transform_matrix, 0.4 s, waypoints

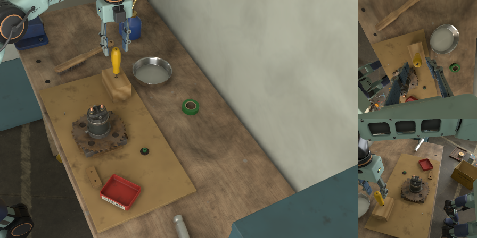R 598 233 218, -2 -2 -100, 100 1 -2, 56. Camera 225 -786 1125, 35 55 -76, 89 -46 8
matrix: -0.009 1.000 -0.016 0.598 1.000 0.009 -0.017 0.233 -0.017 -0.016 -1.000 0.218; gripper: 0.056

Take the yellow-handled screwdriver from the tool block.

matrix: -0.012 1.000 -0.019 0.599 1.000 0.012 -0.020 0.233 -0.020 -0.020 -1.000 0.173
